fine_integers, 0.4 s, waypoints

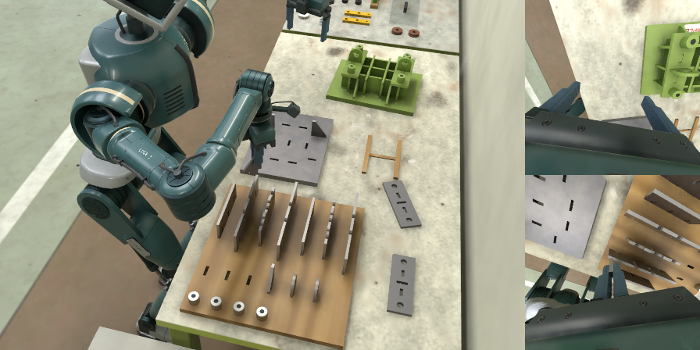R 349 -114 994, 0 0 -100, 59 -80 0, 5. L 359 440 1020, -1 1 -100, 93 -36 -1, 110. Base. Camera 589 -1012 1875, -17 68 -71, 97 25 0
34874,-11379,99417,-29822,-9837,-64,533,35948,43951,101968,-25834,-17692,4,11000,0,0,0

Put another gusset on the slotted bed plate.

32541,220,98475,-31188,-2904,-34,2,35959,43952,101957,-25842,-17699,17,11000,2,6,0
